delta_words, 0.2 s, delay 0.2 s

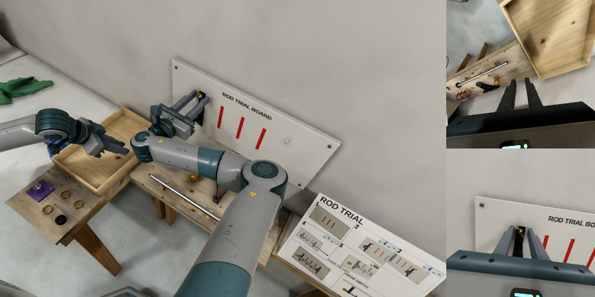R -1 570 643, 52 0 85, 85 0 -52, 39. L -258 755 543, 46 81 36, -62 0 78, 25. Base. Camera 951, 11 79 60, 99 -14 0

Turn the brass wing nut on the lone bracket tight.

R right 0 tipaway 6 tipleft 9 close 32 L right 0 B500500500
